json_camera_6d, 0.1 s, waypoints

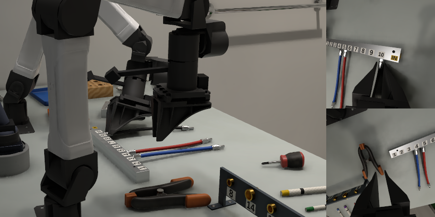R -10 48 1046, -4 96 29, -30 -29 91, 21. L -132 55 1342, -14 95 -29, -42 21 88, 19. Camera 1278, 2 -95 -30
{"right": {"position": [-0.010, 0.048, 1.046], "rotation": [-0.953, 0.055, -0.297, -0.300, -0.290, 0.909], "gripper": 0.021}, "left": {"position": [-0.132, 0.055, 1.342], "rotation": [-0.894, -0.250, -0.372, -0.425, 0.207, 0.881], "gripper": 0.019}}

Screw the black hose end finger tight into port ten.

{"right": {"position": [-0.010, 0.048, 1.046], "rotation": [-0.950, 0.051, -0.309, -0.310, -0.288, 0.906], "gripper": 0.021}, "left": {"position": [-0.131, 0.057, 1.337], "rotation": [-0.789, -0.207, -0.578, -0.461, -0.422, 0.781], "gripper": 0.019}}
